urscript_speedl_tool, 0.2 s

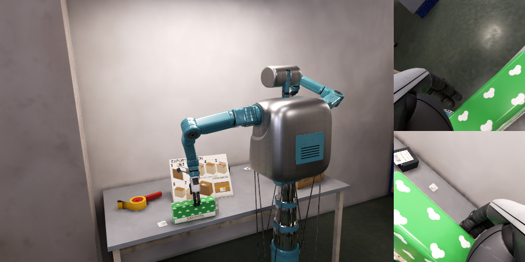R 677 275 1924, 10 94 -33, -28 34 90, 54, tips 15 12 124, 21 80 125, 3 81 125. L -53 716 1452, -11 94 32, -28 -34 90, 83, tips 15 3 124, 21 -96 126, 4 -96 126. Base. Camera 1607, -1 21 98, 100 5 0

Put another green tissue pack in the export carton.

speedl(in_tool([0.000, 0.000, 0.000, 0.00, 0.00, 0.00]), a=5) # right
rq_move(152) # right
set_thumb([0.000, 0.000, 0.000]) # right
set_index([0.000, 0.000, 0.000]) # right
set_middle([0.000, 0.000, 0.000]) # right
speedl(in_tool([-0.001, -0.034, 0.099, 0.00, 0.00, 0.00]), a=5) # left
rq_move(34) # left
set_thumb([0.000, 0.000, 0.000]) # left
set_index([0.000, 0.000, 0.000]) # left
set_middle([0.000, 0.000, 0.000]) # left
set_base([0.000, 0.000, 0.00])
